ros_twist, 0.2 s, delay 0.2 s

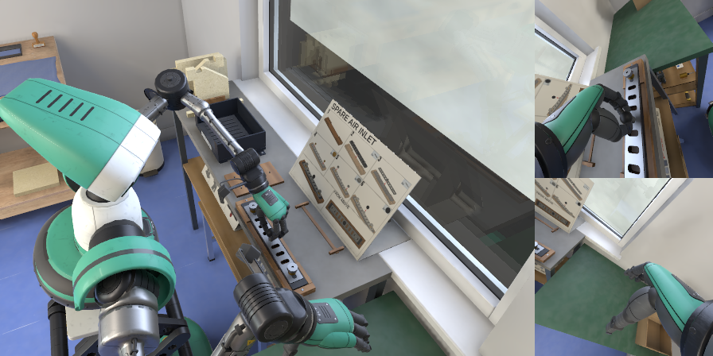R 329 -498 333, 0 0 -100, 100 0 0, 96, tips 15 -12 123, 21 106 124, 4 106 125, -13 107 122, -28 104 102. L 442 -36 62, 1 1 -100, -43 90 0, 19, tips 14 -30 124, 24 -62 125, 6 -64 126, -10 -42 56, -22 -41 51. Base. Camera 123 -771 981, 29 69 -67, 92 -39 0

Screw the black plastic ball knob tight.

right_twist: {linear: {x: 0.000, y: 0.000, z: 0.000}, angular: {x: 0.00, y: 0.00, z: 0.00}}
right_gripper: {position: 0.096}
right_thumb: {thumb_x: 0.000, thumb_y: 0.000, thumb_z: 0.000}
right_index: {index_x: 0.000, index_y: 0.000, index_z: 0.000}
right_middle: {middle_x: 0.000, middle_y: 0.000, middle_z: 0.000}
right_ring: {ring_x: 0.000, ring_y: 0.000, ring_z: 0.000}
right_little: {little_x: 0.000, little_y: 0.000, little_z: 0.000}
left_twist: {linear: {x: 0.002, y: -0.003, z: -0.005}, angular: {x: -0.02, y: 0.02, z: -1.77}}
left_gripper: {position: 0.004}
left_thumb: {thumb_x: 0.000, thumb_y: 0.000, thumb_z: 0.000}
left_index: {index_x: 0.000, index_y: 0.000, index_z: 0.000}
left_middle: {middle_x: 0.000, middle_y: 0.000, middle_z: 0.000}
left_ring: {ring_x: 0.000, ring_y: 0.000, ring_z: 0.000}
left_little: {little_x: 0.000, little_y: 0.000, little_z: 0.000}
cmd_vel: {linear: {x: 0.000, y: 0.000}, angular: {z: 0.00}}
